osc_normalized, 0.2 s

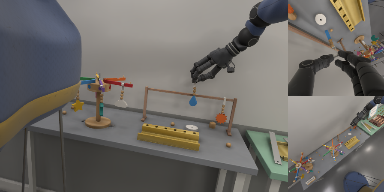R 779 -417 255, 22 65 -73, -70 62 34, 4, tips 0 -16 176, 15 14 178, -15 7 176. Base. Camera -210 -390 404, 94 20 -26, 23 -97 9

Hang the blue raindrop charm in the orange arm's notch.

[-0.049, 0.283, 0.141, -0.014, 0.010, -0.405, 1.00, 0.000, 0.009, -0.008, 0.000, -0.006, -0.006, 0.000, 0.000, 0.000, 0.001, 0.000, 0.001]
